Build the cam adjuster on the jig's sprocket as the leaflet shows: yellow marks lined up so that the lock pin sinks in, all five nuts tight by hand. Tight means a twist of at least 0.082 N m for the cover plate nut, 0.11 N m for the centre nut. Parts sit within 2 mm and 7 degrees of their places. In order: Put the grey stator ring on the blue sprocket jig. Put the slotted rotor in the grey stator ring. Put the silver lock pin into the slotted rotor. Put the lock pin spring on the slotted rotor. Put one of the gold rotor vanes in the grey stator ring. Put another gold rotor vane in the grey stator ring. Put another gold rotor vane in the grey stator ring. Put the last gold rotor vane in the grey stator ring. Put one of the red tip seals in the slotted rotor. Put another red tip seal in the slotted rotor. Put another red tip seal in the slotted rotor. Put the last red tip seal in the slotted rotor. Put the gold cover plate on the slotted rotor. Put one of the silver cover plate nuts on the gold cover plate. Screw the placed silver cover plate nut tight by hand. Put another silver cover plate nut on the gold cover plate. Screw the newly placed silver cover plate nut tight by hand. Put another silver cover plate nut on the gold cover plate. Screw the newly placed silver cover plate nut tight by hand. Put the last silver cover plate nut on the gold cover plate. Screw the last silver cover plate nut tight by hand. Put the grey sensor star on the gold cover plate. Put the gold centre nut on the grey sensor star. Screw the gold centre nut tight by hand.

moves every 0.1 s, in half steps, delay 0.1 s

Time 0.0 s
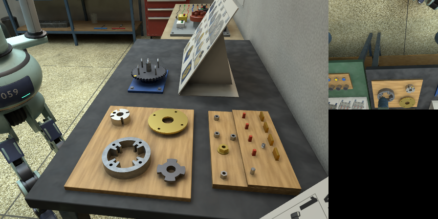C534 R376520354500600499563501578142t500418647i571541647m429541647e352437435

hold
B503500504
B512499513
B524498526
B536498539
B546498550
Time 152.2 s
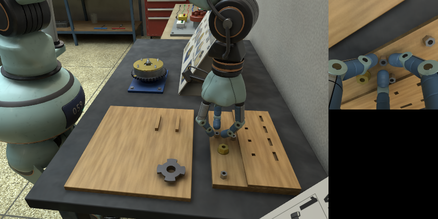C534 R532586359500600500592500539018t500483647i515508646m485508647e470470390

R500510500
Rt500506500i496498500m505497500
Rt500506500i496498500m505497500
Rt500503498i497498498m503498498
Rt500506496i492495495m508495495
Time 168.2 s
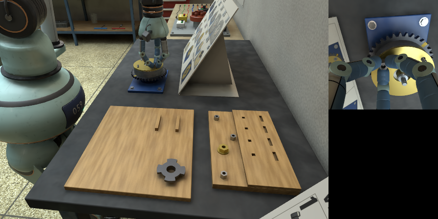C534 R493573432500600500431500573007t500489646i510505647m490506646e440442421

R500500500498620500500
R500500500500620500500
R500500500500622500500
R500500500498620500500
R500500500498622500500
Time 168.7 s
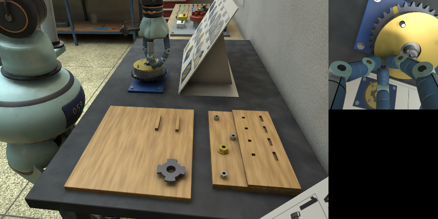C534 R493573432500600500534500594007t500489646i510505647m490505646e440442421

R500500500498620500500
R500500500500622500500
R500500500500620498500
R500500500498618499500
R500500500498622500500
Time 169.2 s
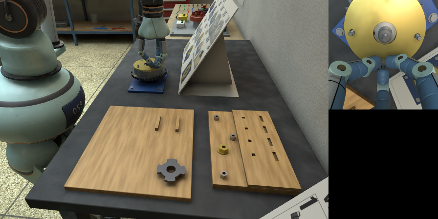C534 R493573432500600500600500510007t500488646i510505647m490505646e440442421

R500500500500622500500
R500500500500622500500
R500500500498620500500
R500500500498620500500
R500500500500620500500
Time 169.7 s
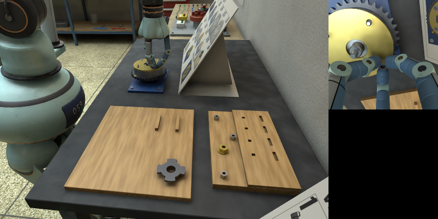C534 R493573432500600500551500414007t500488646i510505647m490505646e440442421

R500500500500620498500
R500500500498622500500
R500498500498622500500t500508496i490494494m510494495
R500498500498622500500t500503498i496498498m503498498
R500498500498604500500t500499500i501501500m499500500
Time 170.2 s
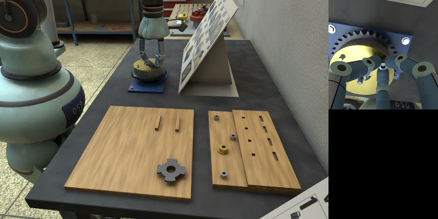C534 R493573432500600500444500417007t500488646i510505647m490505646e440442421

R502496500500524500500t500497500i503502500m497501500
R502494500500434500500t500496500i503502500m497502500
R501496498502392500500
R500500500502382500500i502501500
R500500500502382500500t500499500i502501500m499501500
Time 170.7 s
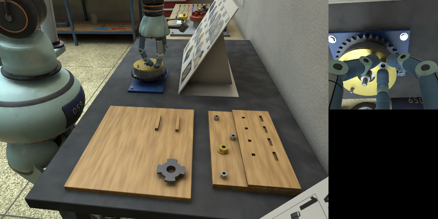C534 R493572432500600500446500416015t500484646i513508647m486507647e440442421

R500500500500382500500
R500500500500382500500t500499500
R500500500502382500500
R500500500502380501500
R500500500500380502500
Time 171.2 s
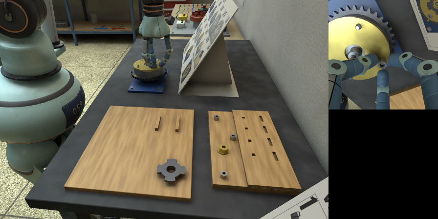C534 R493572432500600500560500420018t500483646i515509647m485508647e440442421

R500500500502384500500
R500500500502384500500
R500500500500384500500
R500500500500382500500
R500500500502382500500
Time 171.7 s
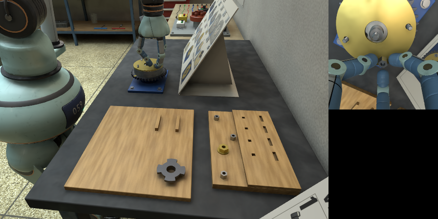C534 R493572432500600500600500505018t500483646i515509647m485508647e440442421

R500500500502380501500
R500500500500382502500
R500500500500384500500
R500500500502384500500
R500500500502382500500
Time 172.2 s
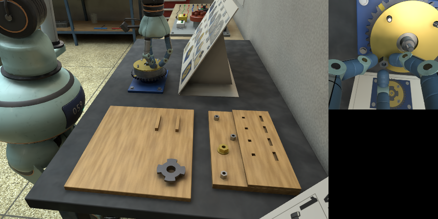C534 R493572432500600500530500595018t500483646i515509647m485508647e440442421

R500502500500384500500
R500502500500382500500
R498502500502380500500
R498504500502388500500t500504500i495497500m505498500
R498504500500416500500
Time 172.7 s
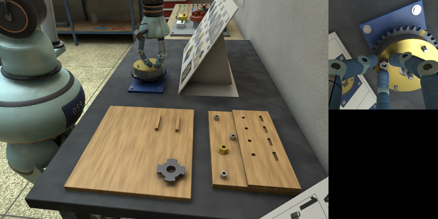C534 R493573432500600500437500578018t500483646i515509647m485508647e440442421

R500502502500450500500t500504501i495497500m505497500
R500500502500476500500t500504500i495497499m505497499
Rt500505500i499499499m500500499
Rt500503499i496498498m504498498
Rt500506497i490495495m509495495
